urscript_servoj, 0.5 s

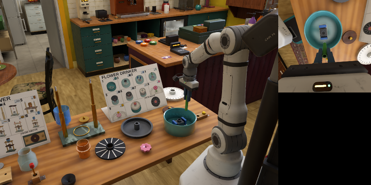R joints 31 4 124 0 53 -103, 385 -188 185, 0 -1 -100, 95 -31 0, 15. Torso joints 394. Base. Camera -173 786 818, 61 -63 -48, -73 -69 -1
servoj([0.5463, 0.0683, 2.1596, 0.0003, 0.9168, -1.8022])
rq_move(221)
set_torso([0.394])
set_base([0.000, 0.000, 0.0000])

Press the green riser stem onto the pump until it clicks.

servoj([0.4325, 0.0997, 2.2446, 0.0120, 0.7976, -1.6880])
rq_move(255)
set_base([0.000, 0.000, 0.0001])
